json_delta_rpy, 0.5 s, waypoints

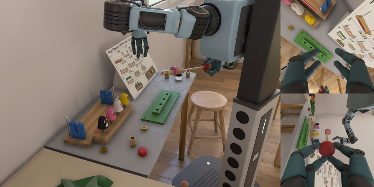R 233 -115 147, 12 98 13, 0 -14 99, 28, tips 19 -23 130, 19 21 130, -19 5 130, -19 -4 131. L 397 220 265, 0 0 -100, 93 -37 0, 36, tips 19 26 131, 19 -26 131, -19 -26 131, -19 26 131. Base. Camera -450 936 631, 68 -57 -47, -65 -76 -3

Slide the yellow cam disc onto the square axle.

{"right": {"position": {"x": 0.1, "y": -0.1, "z": 0.1}, "rotation": {"roll": 0.2, "pitch": 0.0, "yaw": 0.0}, "grip": 0.11, "thumb": {"thumb_x": -1.0, "thumb_y": 33.0, "thumb_z": -16.0}, "index": {"index_x": 6.0, "index_y": -48.0, "index_z": -40.0}, "middle": {"middle_x": 0.0, "middle_y": -42.8, "middle_z": -43.8}, "ring": {"ring_x": 0.0, "ring_y": 44.1, "ring_z": -47.1}}, "left": {"position": {"x": 0.1, "y": -0.2, "z": 0.0}, "rotation": {"roll": 0.0, "pitch": -0.1, "yaw": 0.0}, "grip": 0.33, "thumb": {"thumb_x": 0.0, "thumb_y": -0.1, "thumb_z": 0.0}, "index": {"index_x": 0.0, "index_y": -0.8, "index_z": 0.0}, "middle": {"middle_x": 0.0, "middle_y": -0.1, "middle_z": -0.1}}, "base": {"forward": -10.9, "left": -11.8, "turn_left": -11.7}}
